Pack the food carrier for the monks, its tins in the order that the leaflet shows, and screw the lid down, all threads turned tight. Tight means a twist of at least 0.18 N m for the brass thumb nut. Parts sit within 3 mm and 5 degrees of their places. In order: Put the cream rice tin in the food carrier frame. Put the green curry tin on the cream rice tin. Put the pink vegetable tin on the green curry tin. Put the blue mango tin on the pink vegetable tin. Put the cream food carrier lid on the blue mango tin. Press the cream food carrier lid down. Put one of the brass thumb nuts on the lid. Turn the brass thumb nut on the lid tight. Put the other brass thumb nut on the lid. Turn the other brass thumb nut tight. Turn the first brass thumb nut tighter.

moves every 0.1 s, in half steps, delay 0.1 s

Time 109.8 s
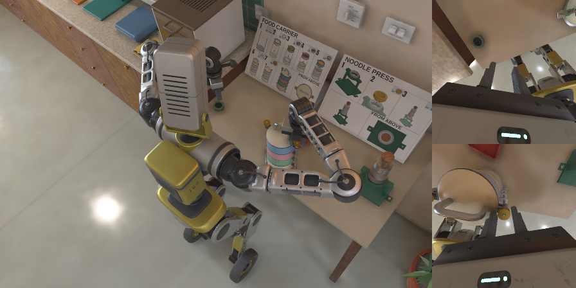C556 R539783428500600500597500476031e562735360 L465779495500600500516500401036e402739527

R500500500500470500500
hold
R500500500500506500500
R500500500500546500500
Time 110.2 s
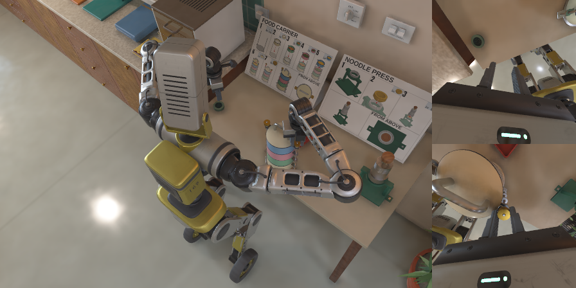C556 R539783428500600500600500500025e562736360 L465779495500600500516500401036e402739527

R500500500500592500500e498490500
R500500500500616500500
R500500500500620500500
R500500500500620500500
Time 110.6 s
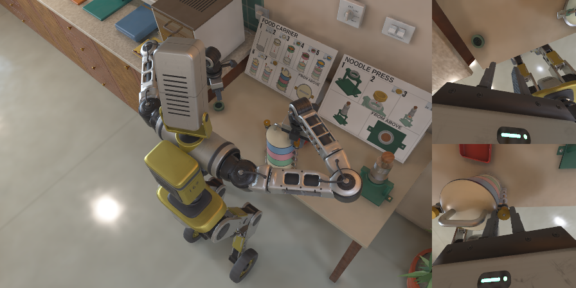C556 R539783428500600500584500446025e562734360 L465779495500600500516500401036e402739527

R500500500500620500500e498492500
R500500500500622500500
R500500500500622500500
R500500500500622500500e498490500
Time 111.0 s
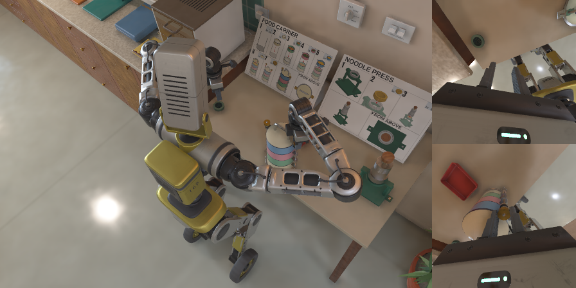C556 R539783428500600500511500401025e561733360 L465779495500600500516500401036e402739527

R500500500500620500500
R500500500500620500500
R500500500500622500500
R500500500500622500500
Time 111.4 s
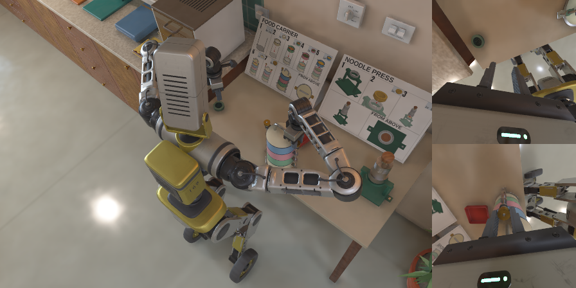C556 R539783428500600500422500438025e561732360 L465779495500600500516500401036e402739527

R500500500500620500500e498492498
R500500500500620500500
R500500500500622500500
R500500500500622500500e498492498
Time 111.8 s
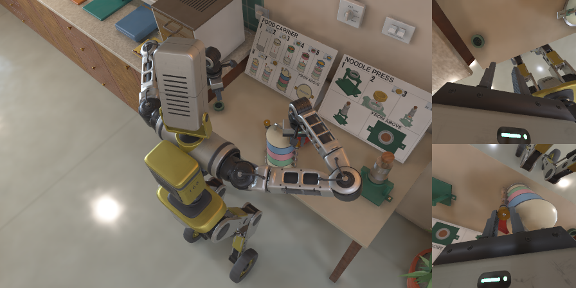C556 R539783428500600500403500522025e561731360 L465779495500600500516500401036e402739527

R500500500500620500500
R500500500500620500500
R500500500500622500500e498494498
R500500500500622500500
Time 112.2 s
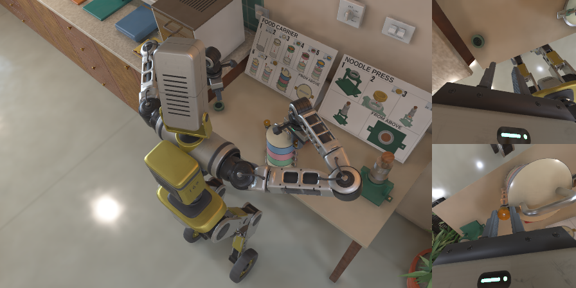C556 R539783428500600500457500590025e561730359 L465779495500600500516500401036e402739527

R500500500500616500500
R500500500500576500500
R500500500500530500500
hold
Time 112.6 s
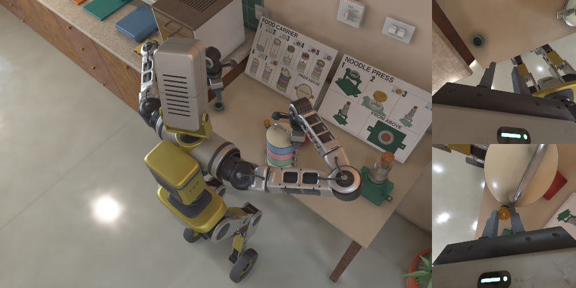C556 R539783428500600500522500597025e560729359 L465779495500600500516500401036e402739527

hold
R500500500500500500510
R500500500500500500506
hold
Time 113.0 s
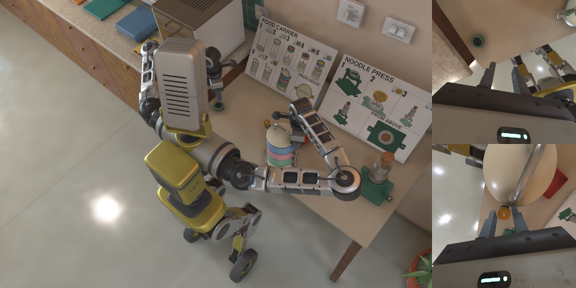C556 R539783428500600500523500597035e560729359 L465779495500600500516500401036e402739527

hold
R500500500500494500500
R500500500500458500500e498494500
R500500500500418500500
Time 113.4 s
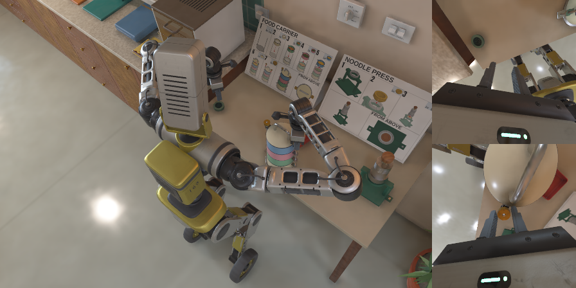C556 R539783428500600500518500598031e560729359 L465779495500600500516500401036e402739527

R500500500500398500500
R500500500500394500500
R500500500500392500500
R500500500500392500500e500500500
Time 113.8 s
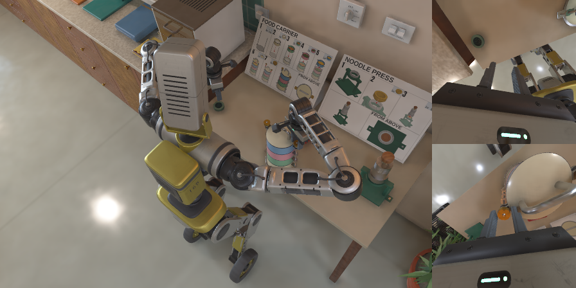C556 R539783428500600500446500584031e561730359 L465779495500600500516500401036e402739527

R500500500500392500500
R500500500500392500500
R500500500500394500500
R500500500500394500500e500500500
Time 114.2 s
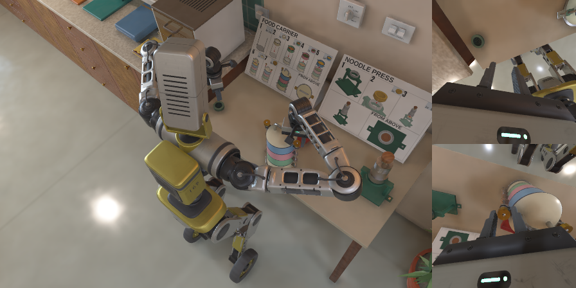C556 R539783428500600500402500520031e561731360 L465779495500600500516500401036e402739527

R500500500500392500500
R500500500500392500500
R500500500500392500500
R500500500500398500500
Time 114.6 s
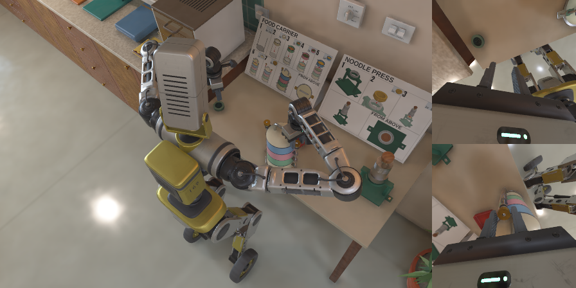C556 R539783428500600500417500444031e561732360 L465779495500600500516500401036e402739527

R500500500500432500500
R500500500500474502469
hold
hold
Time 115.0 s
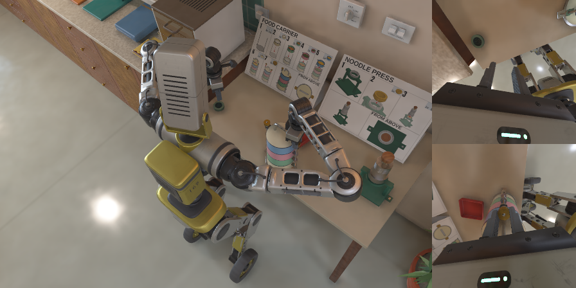C556 R539783428500600500446500416023e561733360 L465779495500600500516500401036e402739527

hold
R500500500500504500500
R500500500500528500500e498492498
R500500500500556500500
R500500500500570500500
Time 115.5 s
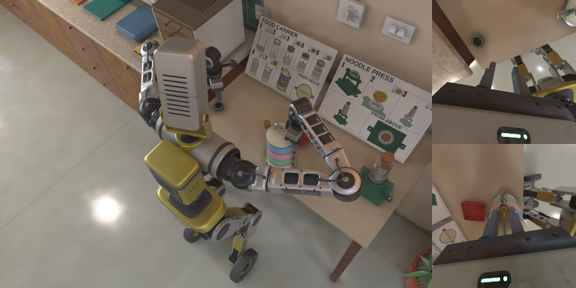C556 R539783428500600500434500425023e561733360 L465779495500600500516500401036e402739527

R500500500500572500500
R500500500500574500500
R500500500500574500500
R500500500500574500500e498492500
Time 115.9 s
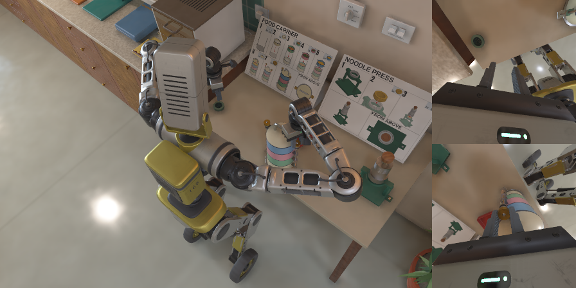C556 R539783428500600500405500470023e561732360 L465779495500600500516500401036e402739527

R500500500500574500500
R500500500500572500500
R500500500500572500500
R500500500500574500500
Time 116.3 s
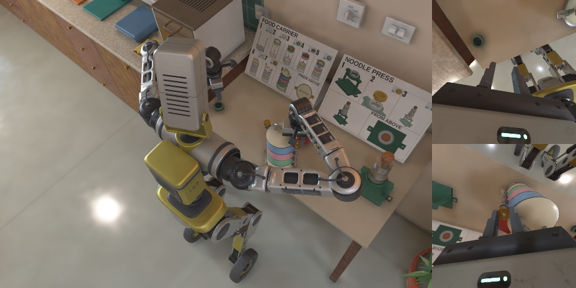C556 R539783428500600500403500523023e561731359 L465779495500600500516500401036e402739527

R500500500500574500500e498492500
R500500500500574500500
R500500500500574500500
R500500500500574500500
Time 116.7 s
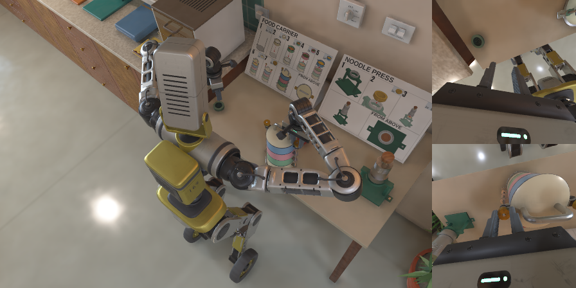C556 R539783428500600500425500566023e561730359 L465779495500600500516500401036e402739527

R500500500500574500500
R500500500500574500500e496488499
R500500500500574500500
R500500500500574500500
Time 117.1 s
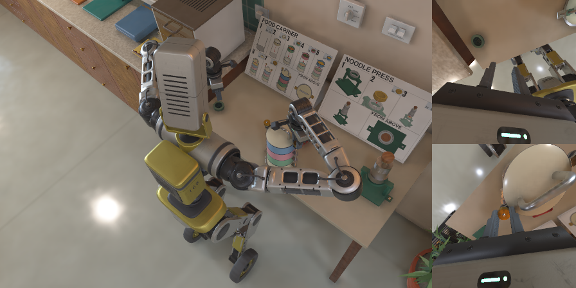C556 R539783428500600500476500597023e560729359 L465779495500600500516500401036e402739527

R500500500500574500500
R500500500500574500500
R500500500500574500500
R500500500500574500500
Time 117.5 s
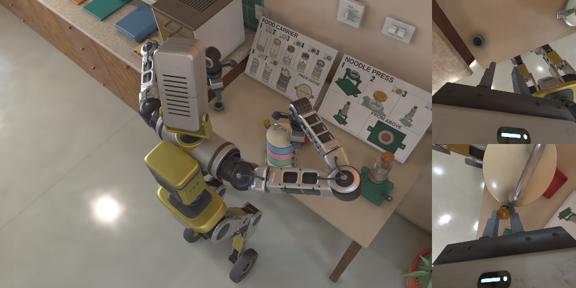C556 R539783428500600500530500595023e560729359 L465779495500600500516500401036e402739527

R500500500500572500500
R500500500500548500500
R500500500500520500500
hold
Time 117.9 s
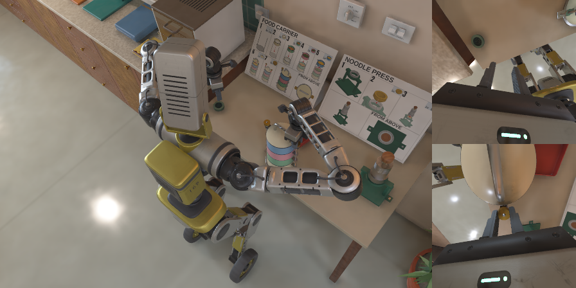C556 R539783428500600500564500577023e560729359 L465779495500600500516500401036e402739527

R500500500500504500500
hold
R500500500500504500510
R500500500500502500507
hold
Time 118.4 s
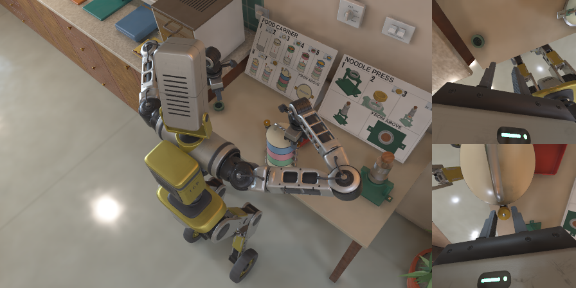C556 R539783428500600500565500576032e560729359 L465779495500600500516500401036e402739527

hold
R500496500
R500476500e496486499
R500454502500498500500e494476501
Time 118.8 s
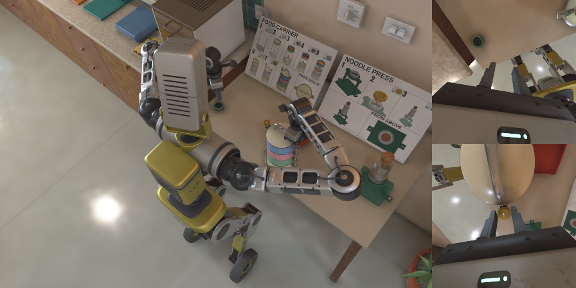C556 R539782428500600500566500575030e560728359 L465779495500600500516500401036e402739527

R493436509500472500500
R483428518500440500503
R469438534500416500500
R454452552500406500500
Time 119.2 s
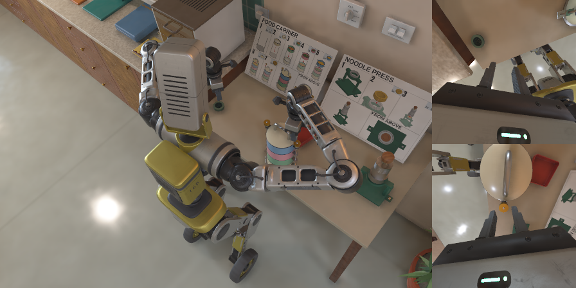C556 R536768431500600500541499591033e559723362 L465779495500600500516500401036e402739527

R441464566498402500500
R434474573500400500500e493464598
R436488571500400502500e490474594
R444500562500402502500
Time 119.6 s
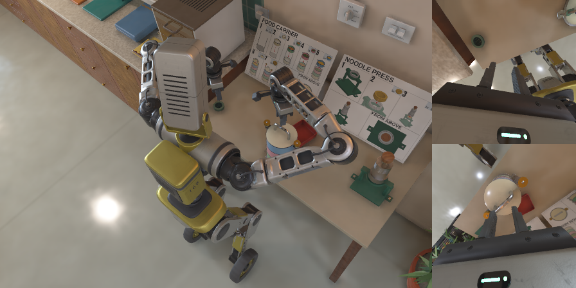C556 R523761445500600500469500595033e558715380 L465779495500600500516500401036e402739527

R454522550500402500500
R466540539502404500500
R478552525502414502500
R490554513502430502500
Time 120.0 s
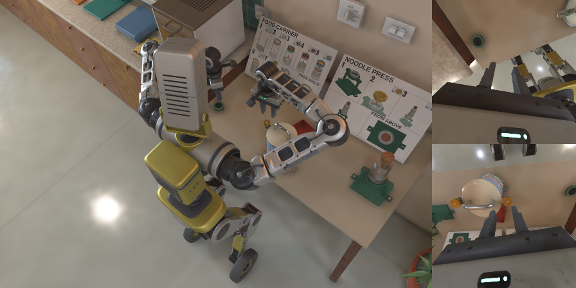C556 R514765454500600499419501558033e557716396 L465779495500600500516500401036e402739527

R495548503502456500500
R498540500500480500500
R500524500500494500500
hold
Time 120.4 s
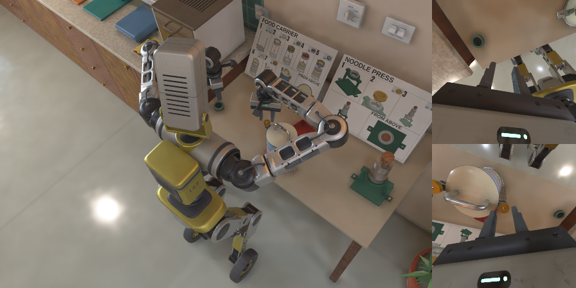C556 R513776455500600499403500525033e558723400 L465779495500600500516500401036e402739527

hold
hold
R500512498
R500524498e500504502
R500528498
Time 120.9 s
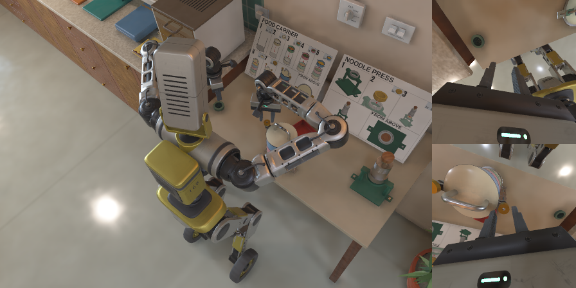C556 R513778455500600500403500525033e559724400 L465779495500600500516500401036e402739527

R500524500
R500516500
R500504500500500500467
hold
